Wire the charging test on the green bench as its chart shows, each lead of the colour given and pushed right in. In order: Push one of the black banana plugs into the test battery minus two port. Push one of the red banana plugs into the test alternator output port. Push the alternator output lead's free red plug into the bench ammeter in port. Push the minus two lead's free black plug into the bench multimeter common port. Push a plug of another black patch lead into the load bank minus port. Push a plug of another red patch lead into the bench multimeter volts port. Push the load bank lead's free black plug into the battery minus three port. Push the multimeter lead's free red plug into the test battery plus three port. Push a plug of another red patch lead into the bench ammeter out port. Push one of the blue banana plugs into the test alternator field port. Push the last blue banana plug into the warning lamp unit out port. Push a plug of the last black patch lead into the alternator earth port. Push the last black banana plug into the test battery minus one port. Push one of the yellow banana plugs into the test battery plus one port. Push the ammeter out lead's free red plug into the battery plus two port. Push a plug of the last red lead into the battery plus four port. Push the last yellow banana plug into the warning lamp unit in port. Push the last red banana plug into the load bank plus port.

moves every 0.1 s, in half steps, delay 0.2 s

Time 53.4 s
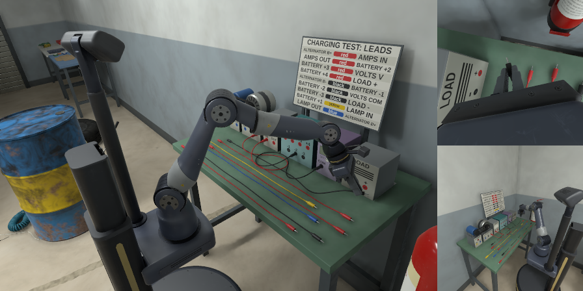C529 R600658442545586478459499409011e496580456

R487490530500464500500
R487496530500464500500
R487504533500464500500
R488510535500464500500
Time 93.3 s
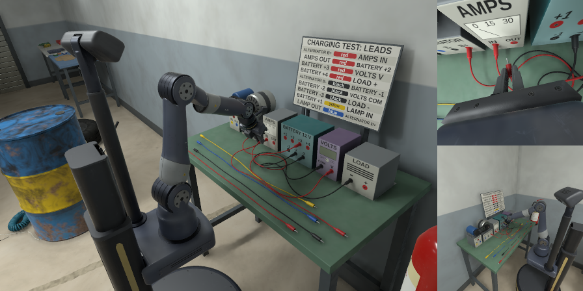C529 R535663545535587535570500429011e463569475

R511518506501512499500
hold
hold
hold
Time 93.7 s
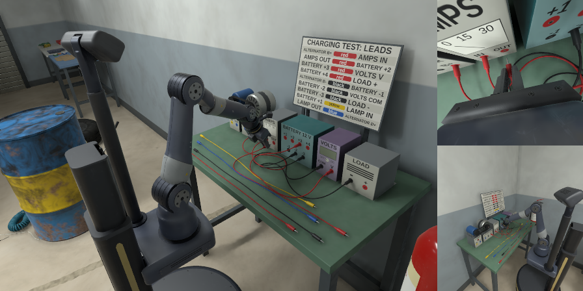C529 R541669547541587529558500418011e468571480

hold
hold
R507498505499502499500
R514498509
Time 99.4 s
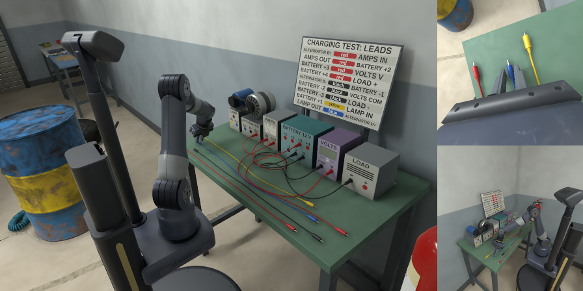C529 R458676586472587541582500557019e456575496

R500502497
hold
hold
R500502497500500500481
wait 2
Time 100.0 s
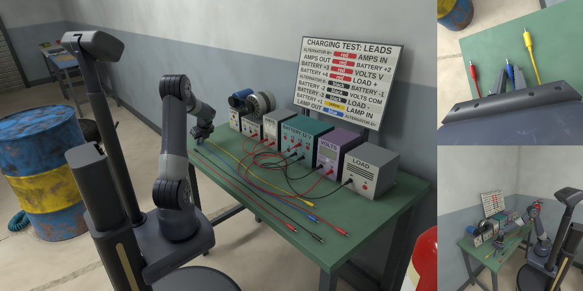C529 R458678585471587541582500558019e457575498

hold
R501492499
R501476499
R501458499500510500500
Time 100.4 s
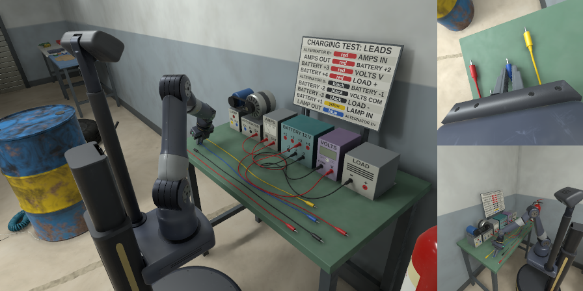C529 R458678585471587541582500558011e457575498

R503446500500522500500
R513446499500532500500
R527454497500536500500
R540464497500536500500
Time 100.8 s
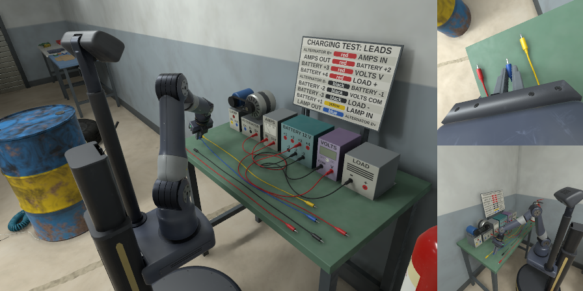C529 R458668586476587544588500548011e455573493

R547468498500538500500
R550472499500538500500
R550472499501536499500
R550476499501536499500
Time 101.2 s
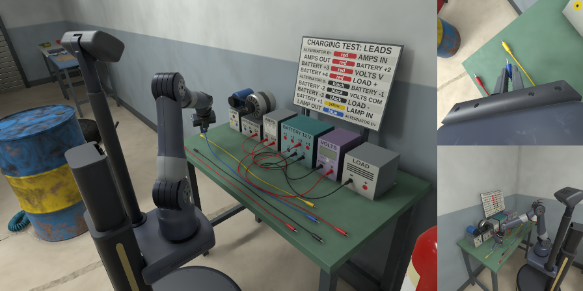C529 R466662585487587548597500525011e453570486

R548480500500536500500
R548486500499538499500
R550492499499538499500
R551498500500536500500
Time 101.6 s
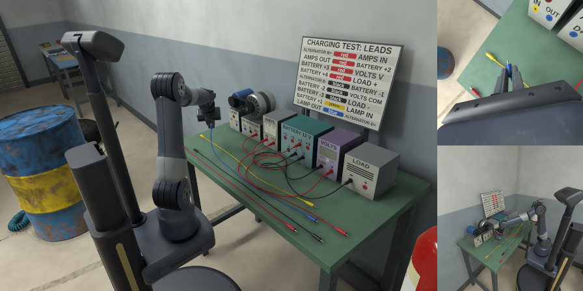C529 R478656586503587550600500494011e453570484

R552504502500536500500
R551510503500538500500
R552514502500538500500
R552516502501538499500
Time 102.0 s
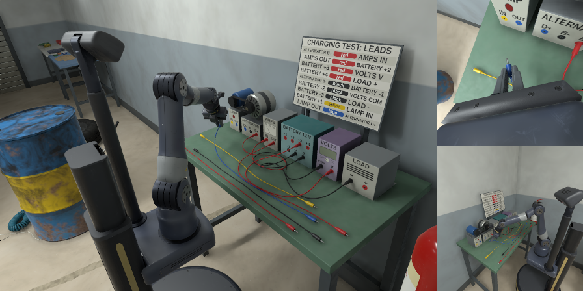C529 R489657586517587546594499466011e455570486

R551518500500536500500
R548520503500536500500
R545522505500536500500
R539526508501536499500
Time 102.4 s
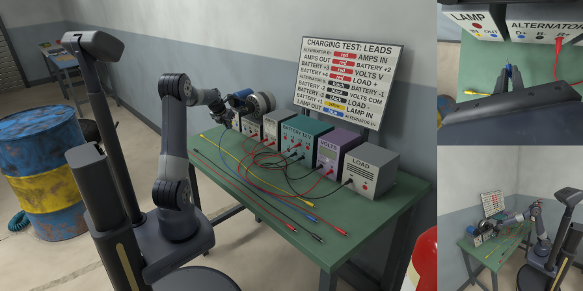C529 R500660587529587540581500441011e457573492

R534530508501532499500
R524528508500526500500
R517522507500520500500
R508512503500512500500
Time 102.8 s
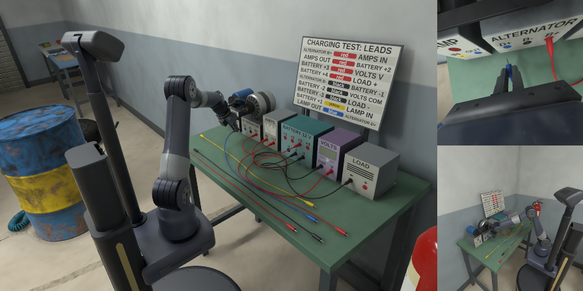C529 R509667589539587531563500423011e460577500

hold
hold
hold
hold
R508498503501502499500
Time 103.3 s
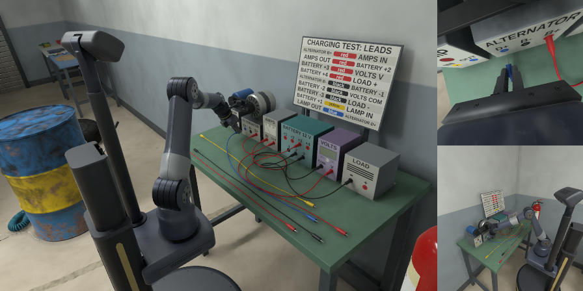C529 R510669591541587528557499418011e462580504

R515498508
R518498511499502499500
R518496511
R518496511
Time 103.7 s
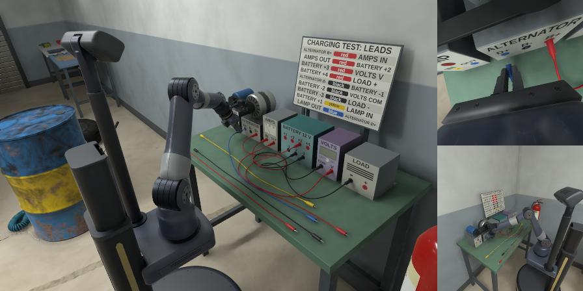C529 R512669592542587528557499418011e462581505

R519496510
R521498511
R519498510
R516498509
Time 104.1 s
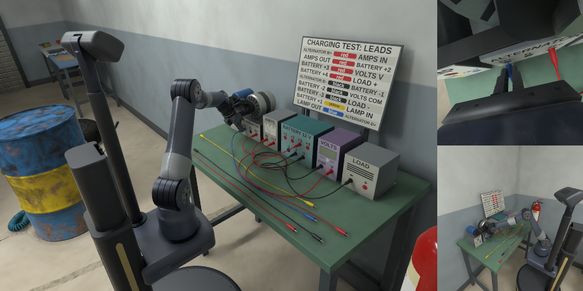C529 R515669594541587526556498417011e464583507

hold
hold
R504498502
R499500499500500500510
R499500499500500500508
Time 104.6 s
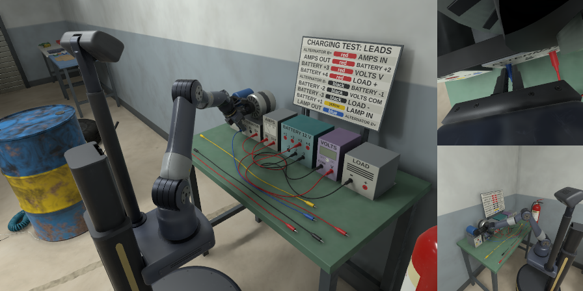C529 R516669595541587526556498417011e465584508

R500500497
hold
R499494496
R492482491
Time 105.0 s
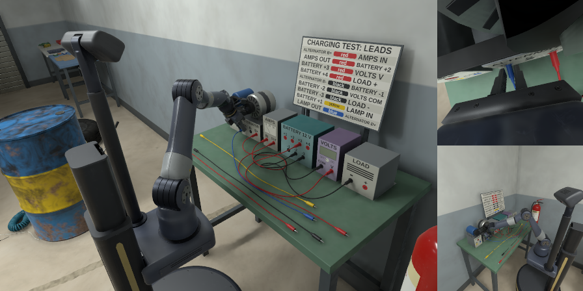C529 R517669595541587526556498417019e465584508

R485466486500502500500
R482446471500510500500
R486434451500518500500
R501436426500522500500
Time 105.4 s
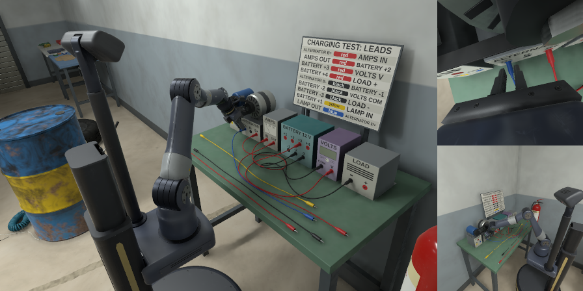C529 R514664593542587526555498417019e464582506

R519450410500522500500
R530454401500524500500
R530458398500524500500
R530464398500524500500
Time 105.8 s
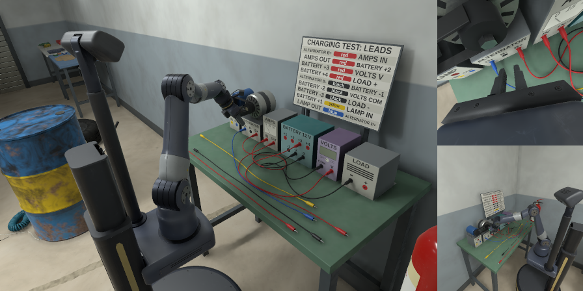C529 R515653580545587520543498410019e460574494

R531468397500526500500
R531476397500526500500
R533484396500524500500
R533490396499524499500
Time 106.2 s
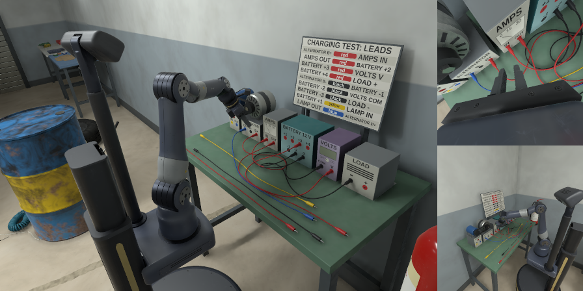C529 R523644555548587511523499403019e457569480

R532494394499524499500
R533498396500524500500
R533498393500524500500
R533500393499524501500
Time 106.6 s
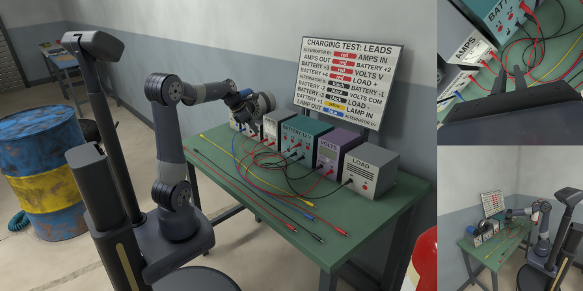C529 R530643532550587502505499400019e453566468

R533500393497524500500
R534500394499526499500
R533498393499526499500
R533498393500524500500
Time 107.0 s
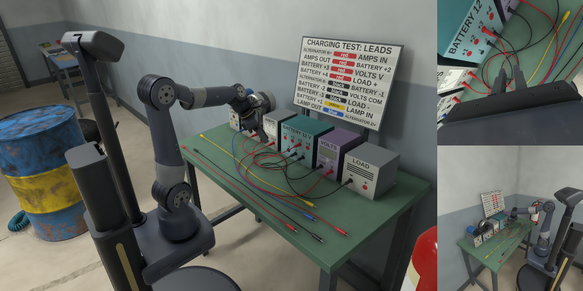C529 R537643509549587493487499401019e449565461

R533500396500524500500
R533504396499524499500
R534508394499524499500
R534514394499524499500
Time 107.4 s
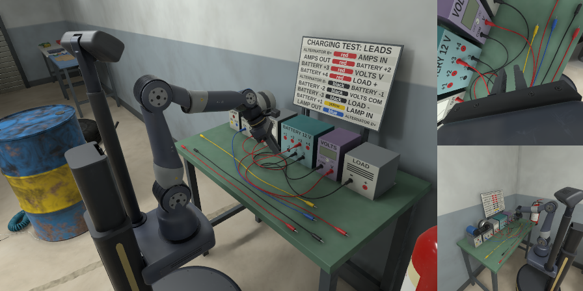C529 R544643486547587484469500405019e447565458

R534522397500526500500
R533530398499526501500
R533534401497524500500
R532540404499524499500
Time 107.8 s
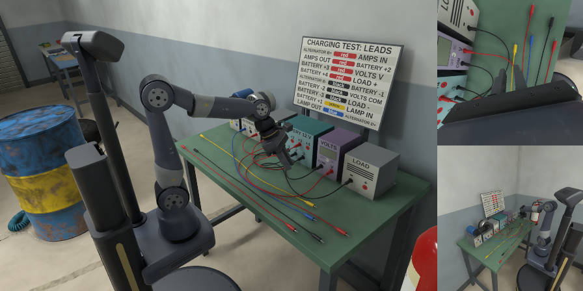C529 R551647464543587476452500412019e449565458

R532546407499524499500
R527556417499524499500
R522564432499524499500
R514558461500518500500
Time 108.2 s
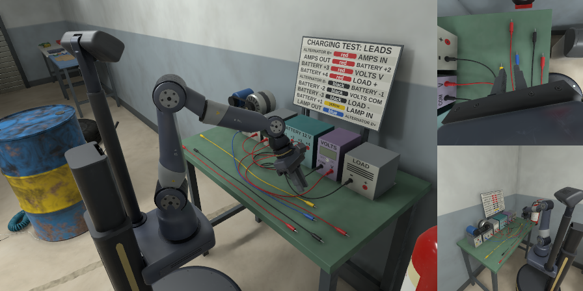C529 R558656443538587468437499423019e460566458

R506544486500512500500
R501524499
hold
hold
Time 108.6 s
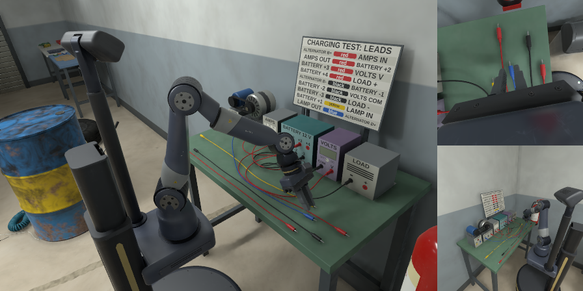C529 R560667436534587464428499431019e471569457

hold
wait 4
R500510500500502500500
R501522501500504500500
R501532501500506500500
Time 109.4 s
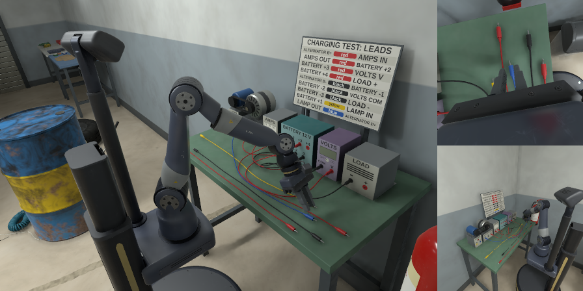C529 R560668436534587463428499431019e472569457

R500536500500506500500
R500532500
R500524500
R497516500
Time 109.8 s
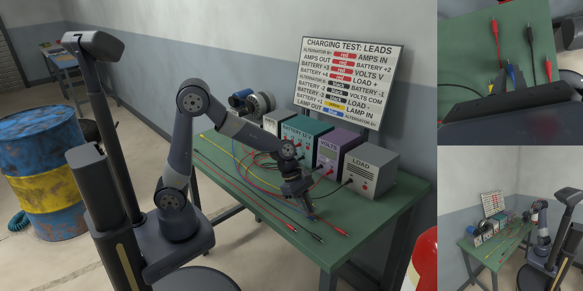C529 R561675436532587462425499434019e476571457

R499508499
hold
hold
R499502499499500501481
hold
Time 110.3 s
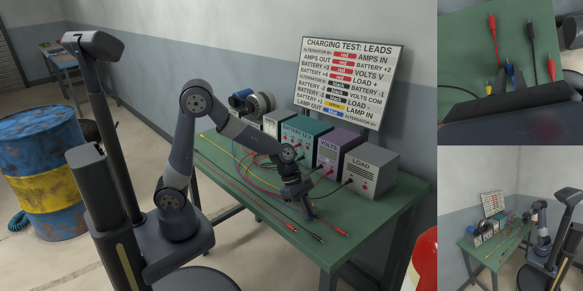C529 R561678436533587462425500434019e479571457

hold
R499504499500500500500
R499494499
R499478499
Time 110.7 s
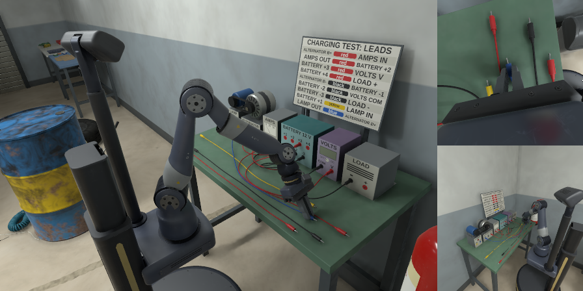C529 R561678436533586462425499434011e479571457

R497452505500496500500
R492430518500488500500
R482422540500482500500
R472434565500480500500
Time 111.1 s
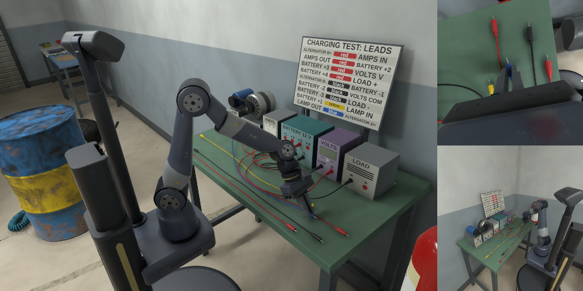C529 R560673437533586462426499433011e475570457

R467444580500478500500
R465446584501478501500
R465448587501478501500
R464454589500478500500
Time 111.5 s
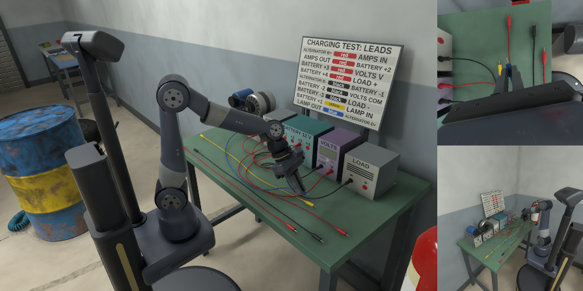C529 R556659447538586466435499424011e460566459

R462460590501478501500
R462466593501478501500
R463474597501478501500
R462482598500476500500
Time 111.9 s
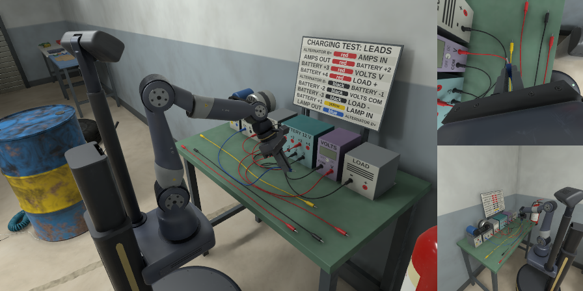C529 R548649466543586473448499414011e449565458

R462490598500478500500
R460496600501478501500
R460500600501478501500
R460500600501478501500
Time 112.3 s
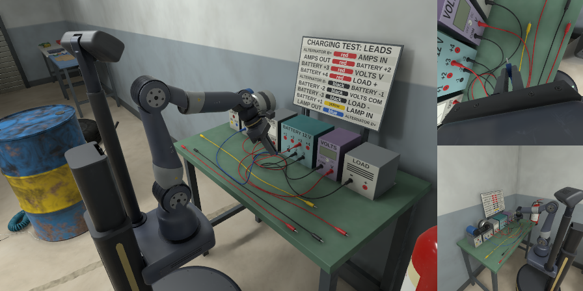C529 R539643487547586480464499407011e445565457

R460500600503478500500
R460502600501478501500
R459502601501478501500
R460502603501476501500
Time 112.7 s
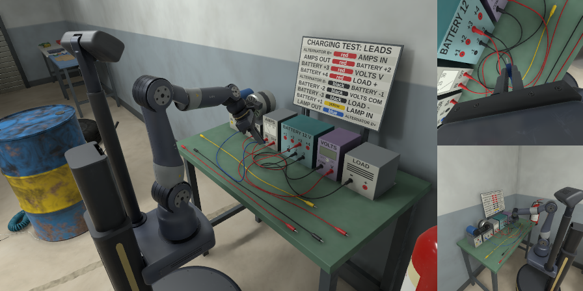C529 R530643511549586490482499402011e447565459

R462502601503478500500
R460502600500478500500
R460502600500478500500
R460504600501478501500
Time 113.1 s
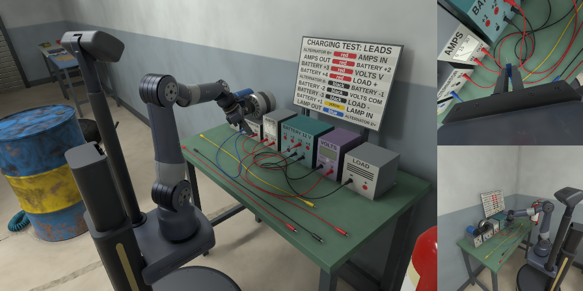C529 R521643533550587498498499400011e450566466

R463510600501476501500
R463516600503476500500
R466522597503478500500
R468526596500478500500
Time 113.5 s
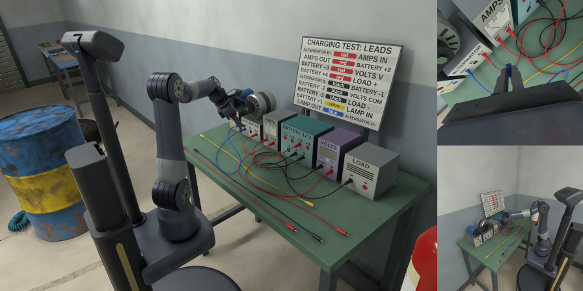C529 R513643552550587505513498401011e453568478

R469534595500478500500
R469540592503476500500
R472542589503476500500
R474544591500478500500
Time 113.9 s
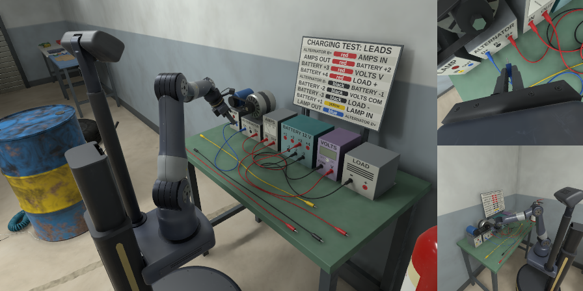C529 R504650577548587514532498405011e455573492

R480550585500478500500
R490554576503478500500
R500550557503482500500
R510540532501486501500
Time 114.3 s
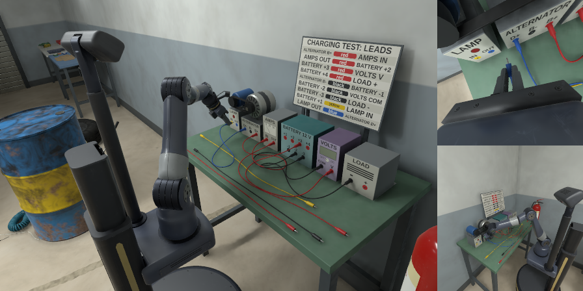C529 R499658595545587521546498411011e456581507

R513526512
hold
R501500499
hold
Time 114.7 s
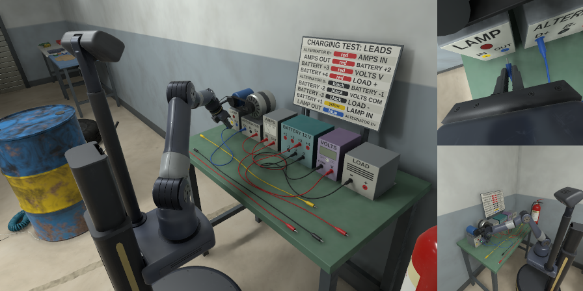C529 R500669606541587527556499417011e458586514

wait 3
R499496496
hold
hold
R500498497
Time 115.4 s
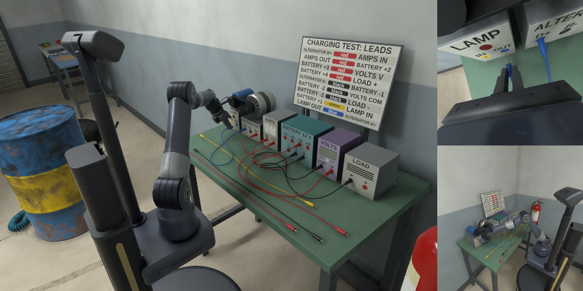C529 R500669606541587527556499417011e458586514

hold
R501498499500498500500
R510498502
R518496508500498497500
R519496510
R518498511
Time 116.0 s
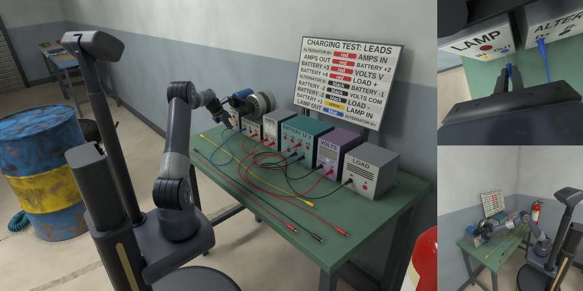C529 R501669606541587528557499418011e459587514

R518498511
R519498510
R521498511
R521498511
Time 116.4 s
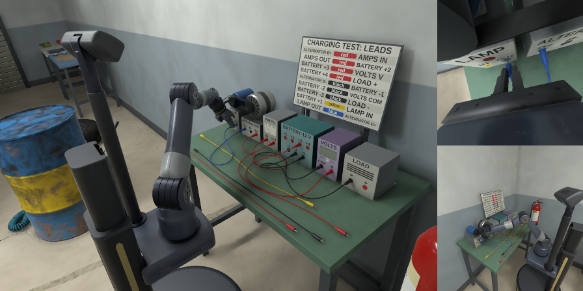C529 R504669609542587528557498418011e461589516

R518498511
hold
hold
R507498502501498499500
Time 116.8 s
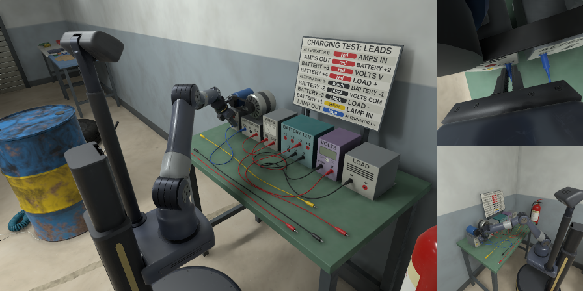C529 R506669610541587527557498418011e462591518

R501498499501498499510
R500498497501500499508
hold
hold
R497496497
